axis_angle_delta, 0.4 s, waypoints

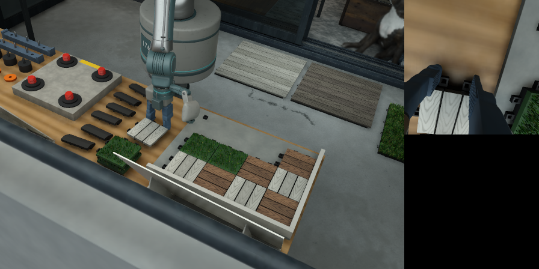R 401 372 17, -3 8 -100, -21 97 8, 55. Base. Camera 1064 1111 919, -55 -48 -68, -71 70 8

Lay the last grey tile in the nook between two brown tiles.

position: -3.4 4.3 4.4; rotation: -0.19 -0.94 0.29 0.1; gripper: 4.6
base: 0.0 0.0 0.0
